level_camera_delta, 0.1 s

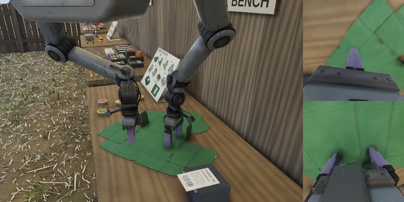R 92 596 919, 0 100 0, 52 0 85, 94. L -94 543 837, 0 100 0, 5 0 100, 0. Base. Camera 611, -1 40 92, 100 2 0

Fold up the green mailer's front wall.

R501509501500500500500 L490508476500519500500
